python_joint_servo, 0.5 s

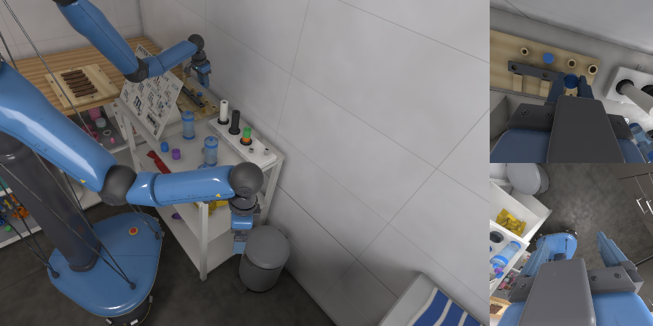R joints 9 30 84 0 -115 -9, 592 -300 240, 0 0 -100, 0 -100 0, 94. L joints 47 22 78 1 -88 -6, 448 608 140, 16 14 -98, 65 -76 0, 28. Torso joints 815. Base. Camera 523 -698 931, 10 69 -72, 99 -4 11
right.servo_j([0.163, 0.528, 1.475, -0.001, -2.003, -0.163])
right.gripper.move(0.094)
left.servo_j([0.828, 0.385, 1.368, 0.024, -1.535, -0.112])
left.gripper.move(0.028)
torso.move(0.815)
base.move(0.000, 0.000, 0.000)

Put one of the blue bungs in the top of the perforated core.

left.servo_j([0.597, 0.344, 1.533, 0.039, -1.668, -0.154])
left.gripper.move(0.017)
